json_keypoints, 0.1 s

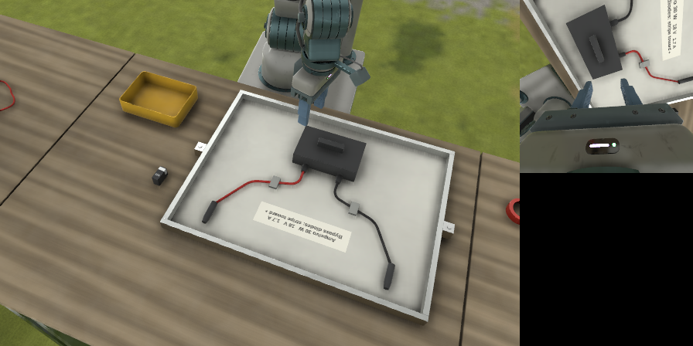R 421 142 138, 0 0 -100, 95 -32 0, 52. Camera 1059 218 782, -56 -16 -81, -30 95 2
{"arm": {"points": [421.2, 141.7, 257.5, 386.5, 153.2, 137.6, 454.9, 130.0, 137.4]}}

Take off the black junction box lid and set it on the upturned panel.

{"arm": {"points": [425.3, 177.7, 245.4, 389.2, 183.3, 125.5, 460.5, 171.7, 125.3]}}
